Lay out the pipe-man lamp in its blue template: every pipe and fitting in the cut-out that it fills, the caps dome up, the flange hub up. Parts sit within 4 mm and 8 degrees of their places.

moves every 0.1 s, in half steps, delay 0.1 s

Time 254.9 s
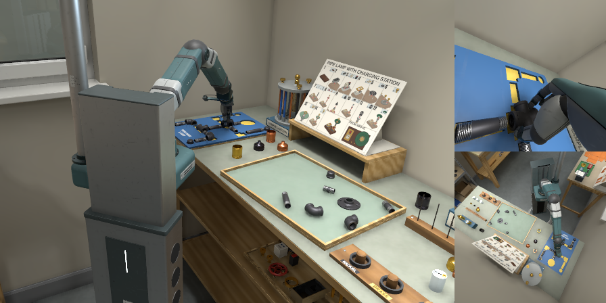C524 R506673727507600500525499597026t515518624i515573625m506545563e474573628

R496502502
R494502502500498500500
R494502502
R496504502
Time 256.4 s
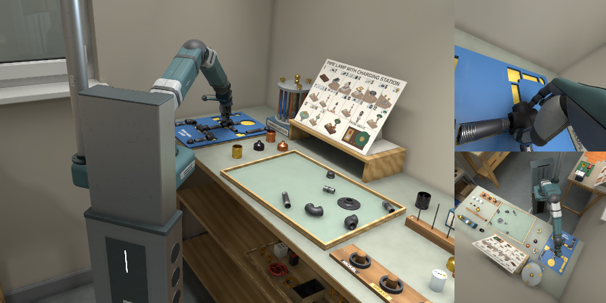C524 R504672727507600500524498597033t514513624i515578625m506545563e473573628

R502500500t501498500i500504500m500498508
Rt500501500m500500506
Rt500502500m500501504
Ri500499500
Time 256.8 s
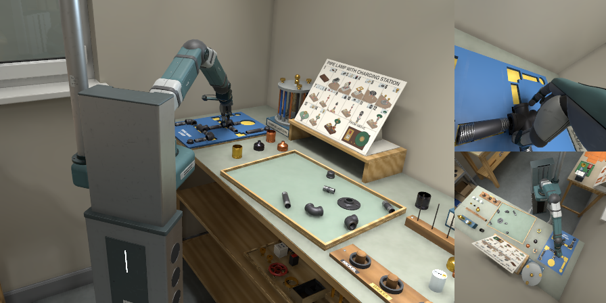C524 R505672728507600500524499597038t515510624i515583625m506543572e473573628

R500486500t500499500i500501500m500500502
R500464500t500499500m500500501
R504448498496502502500
R510446494488506508500
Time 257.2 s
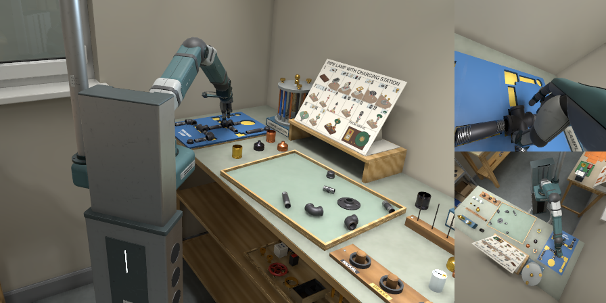C524 R505668728507600500525499597038t515510624i515583625m506543574e473571628

R516460492480510512500
R518480490476512514500
R520494488474512516500
R522498488472514516500
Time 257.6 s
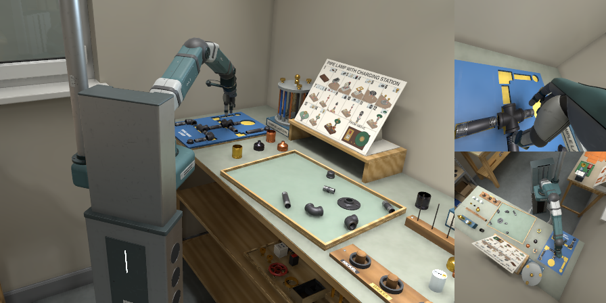C524 R508660725497599485531515594039t515510624i515584625m506544574e474571627

R518500490478512514500
R510500494488506506500
R502500498
hold
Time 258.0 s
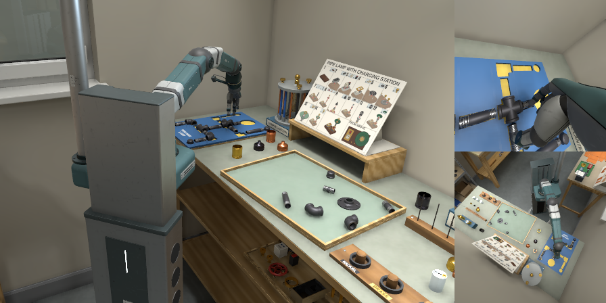C524 R510660723489596473535529589039t515510624i515584625m506544574e478580630

hold
R502518500
R502534500
R502536502
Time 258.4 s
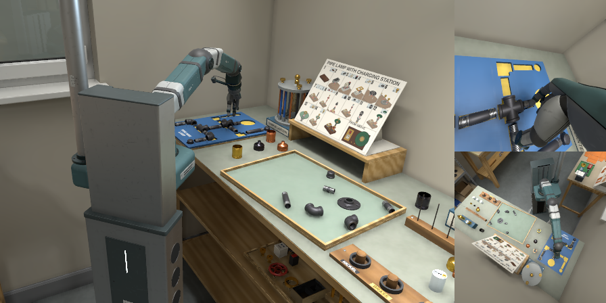C524 R510663723489596473535529589039t515510624i515584625m506544574e478581631

R500528500
R496514498
R492504496
hold
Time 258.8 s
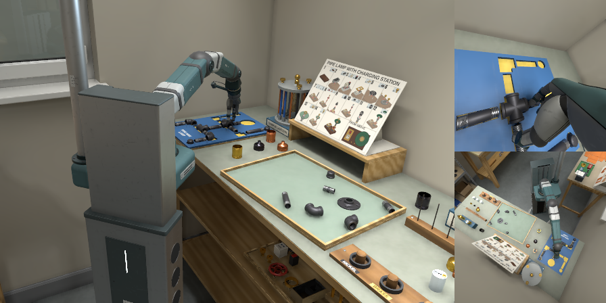C524 R510668723489596473535529589039t515510624i515584625m506544574e478584631

hold
R504498502
R506496504
hold
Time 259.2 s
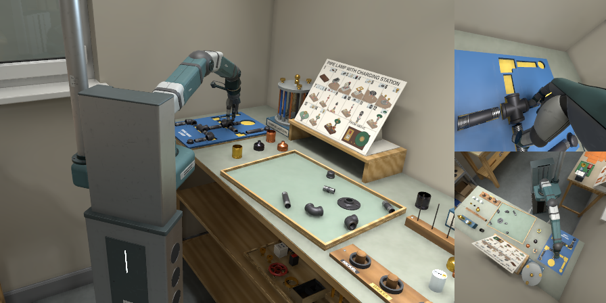C524 R510667723489596473535529589039t515510624i515584625m506544574e478583631

R502498500
hold
hold
R500490500
R500478500
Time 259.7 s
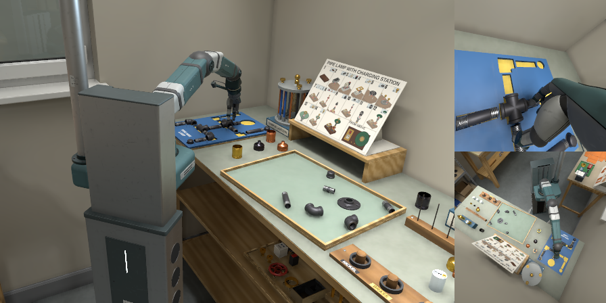C524 R510667723489596473535529589039t515510624i515584625m506544574e478584631

R500468500
R500466500
R500478500
hold
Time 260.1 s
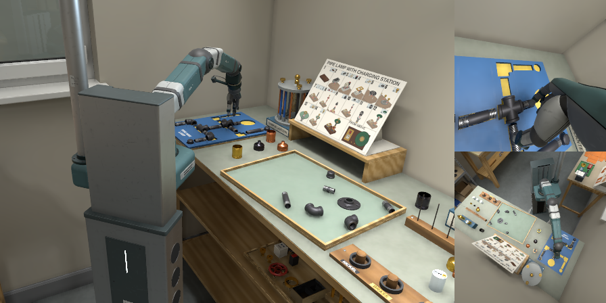C524 R510660723489596473535529589039t515510624i515584625m506544574e478581631

hold
hold
R500518500
R500534500
R500536500
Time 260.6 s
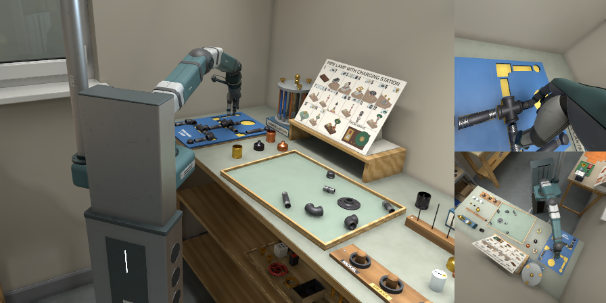C524 R510661723489596473535529589039t515510624i515584625m506544574e478581631

R500528500
R498514498
R496504498
R494500496
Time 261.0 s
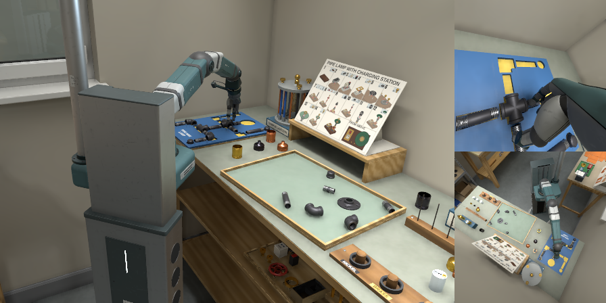C524 R510667723489596473535529589039t515510624i515584625m506544574e478584631

R494498496500498500500
hold
R500500500500500500500
hold
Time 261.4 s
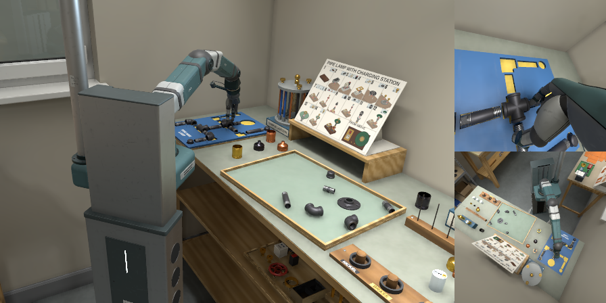C524 R509667723490596473535529589039t515510624i515584625m506544574e478582631

hold
R498500500
R496500498
hold
hold
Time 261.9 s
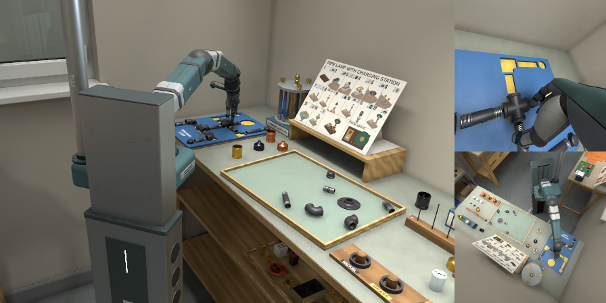C524 R509667723489596473535529589039t515510624i515585625m506544574e477582631

hold
hold
R500486500i501499500
R500474500
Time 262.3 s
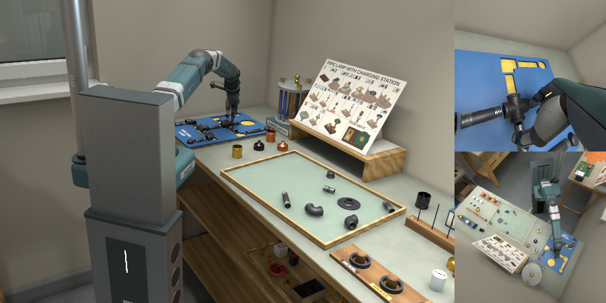C524 R509667723489596473535529589039t515510624i515584625m506544574e477582631

R504466502
R506468502
R506480502
Ri499500500
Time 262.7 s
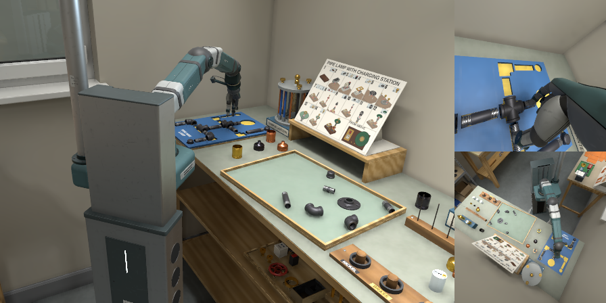C524 R510661723489596473535529589039t515510624i516584625m506544574e477580630

R500500500
hold
R502500496t500505500i500495500
R512500476502504500500
R527500454502508500500t500505500i500495500
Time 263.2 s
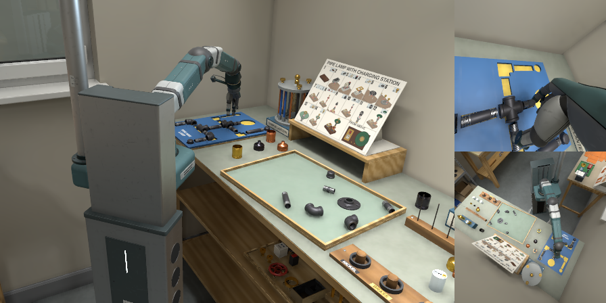C524 R510660723490596473535529589038t515510624i515583625m506544574e477579630

R539496435504510498500t500504500i500495500
R545498421504512498500t500504500
R551500411504514498500
R555500405502516498500t500501500i500497500
